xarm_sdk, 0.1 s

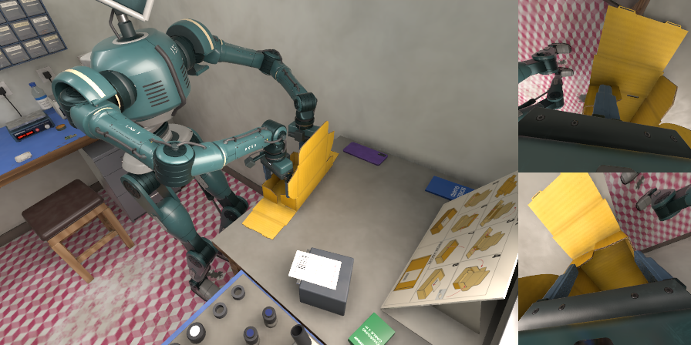R 445 23 75, -2 1 -100, -90 44 3, 102. L 448 237 47, -2 -11 -99, 99 -12 0, 0. Base. Camera 792 -579 729, -43 63 -65, 87 47 -12
right.set_servo_cartesian([445.5, 23.0, 74.7, 178.5, 0.2, -116.2])
right.set_gripper_position(787)
left.set_servo_cartesian([447.8, 237.1, 47.1, -179.9, 6.5, 83.2])
left.set_gripper_position(0)
base.move(0.0, 0.0, 0.0)

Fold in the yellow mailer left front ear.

right.set_servo_cartesian([445.3, 20.4, 62.7, 178.4, -0.3, -115.8])
right.set_gripper_position(786)
left.set_servo_cartesian([452.6, 208.7, 46.6, -180.1, 6.4, 83.2])
base.move(0.1, 0.0, 0.0)
